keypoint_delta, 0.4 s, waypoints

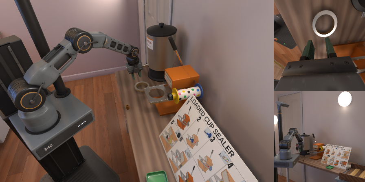R -46 653 960, 10 99 8, 94 -12 31, 34. Base. Camera 1585, -4 63 77, 100 6 0

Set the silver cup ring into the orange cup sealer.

R503583522477495478477508479 B500500500
